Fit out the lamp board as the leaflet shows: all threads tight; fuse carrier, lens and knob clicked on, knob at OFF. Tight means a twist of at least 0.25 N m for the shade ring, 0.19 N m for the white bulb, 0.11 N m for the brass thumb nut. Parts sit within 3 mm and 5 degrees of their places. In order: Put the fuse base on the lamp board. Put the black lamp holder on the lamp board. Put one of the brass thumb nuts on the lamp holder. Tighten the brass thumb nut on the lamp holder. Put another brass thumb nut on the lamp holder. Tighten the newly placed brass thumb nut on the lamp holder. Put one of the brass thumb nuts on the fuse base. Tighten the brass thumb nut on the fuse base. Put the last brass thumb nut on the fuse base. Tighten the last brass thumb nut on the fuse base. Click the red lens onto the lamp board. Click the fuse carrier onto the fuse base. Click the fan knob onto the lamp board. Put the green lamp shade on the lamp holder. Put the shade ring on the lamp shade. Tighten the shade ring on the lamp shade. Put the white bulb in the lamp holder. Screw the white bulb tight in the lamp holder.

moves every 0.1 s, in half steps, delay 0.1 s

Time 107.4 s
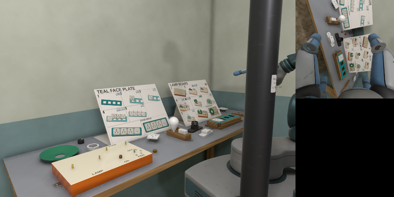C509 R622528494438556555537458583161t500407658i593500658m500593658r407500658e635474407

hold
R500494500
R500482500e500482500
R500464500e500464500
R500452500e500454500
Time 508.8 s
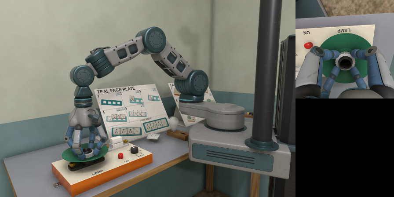C509 R446573418500600500403500523050t500467655i535500657m500535656r467500656e503478450

R500500500498618500500
R500500500500620500500
R500500500500620500500
R498500500500618500500e500504500
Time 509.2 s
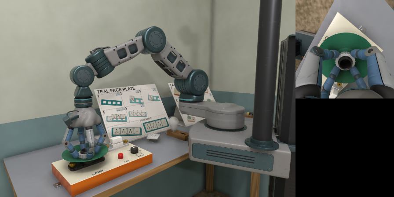C509 R446573418499600500455500590050t500467655i535500657m500535656r467500656e503477450

R498500500498618500500
R498500500498618500500
R498500500500610500500
R500500502500572500500
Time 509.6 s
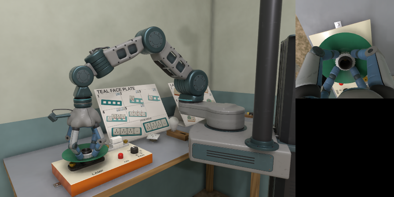C509 R446573418500600500540500591050t500467655i535500657m500535656r467500656e503477450

R500500502500530500500
R500500502500508500500
hold
hold
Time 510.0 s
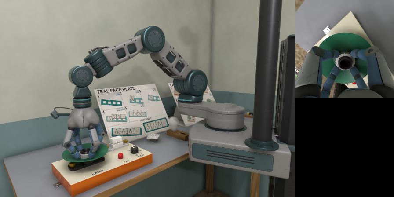C509 R445573418500600500568500573050t500467655i535500657m500535656r467500656e502477449

Rt500512496i477500491m500477491r522500491
Rt500504499i492500498m500492498r508500498
R500500502500494500500t500499500i501500500m500501500r499500500
R500498502500470500500t500499500i501500500m500502500r499500500
R500496502500440500500
R500498502500416500500
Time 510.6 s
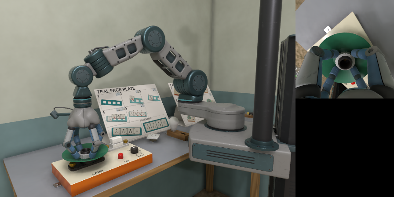C509 R445573418500600500565500576053t500465656i537500657m500537657r465500657e502477449

R500498502500400500500m500499500e502508504
R500500500500394500500t500501499r501500499
R500500500500394500500
R500500500500394500500
